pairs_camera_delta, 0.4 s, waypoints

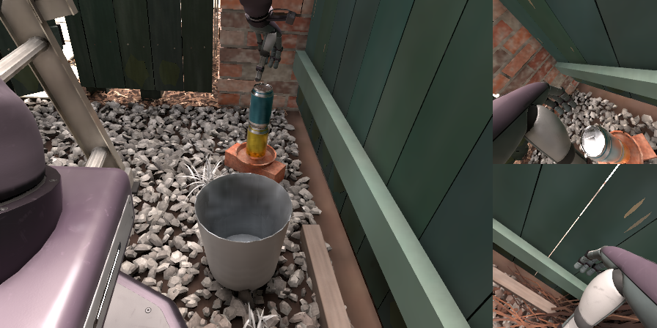R 169 283 47, -8 80 60, 100 3 9, 114, tips 15 -24 137, 21 109 141, 4 109 141, -13 110 136, -28 111 118. L 56 -263 923, -8 80 60, -42 52 -75, 103, tips 15 17 140, 21 -101 141, 4 -101 140, -12 -102 136, -28 -104 121. Camera 698, 8 -80 -60

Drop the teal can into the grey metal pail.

R: rotation rx=+0.0 ry=+0.1 rz=+0.1 | L: position x=-2 y=+10 z=+6 grip=-9 thumb thumb_x=+0 thumb_y=-5 thumb_z=+0 index index_x=+0 index_y=+4 index_z=+0 middle middle_x=+0 middle_y=+5 middle_z=+0 ring ring_x=+0 ring_y=+5 ring_z=+0 little little_x=+0 little_y=+5 little_z=+0
